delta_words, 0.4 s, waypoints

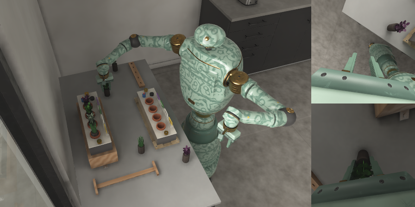R -345 1375 1454, 0 100 1, -94 0 -33, 39. L 361 1196 865, 1 100 0, -60 0 80, 38. Base. Camera 1438, 0 72 69, 100 0 0

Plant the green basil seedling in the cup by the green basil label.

R right 14 up 33 near 10 tipaway 0 close 10 L right 0 B500500500
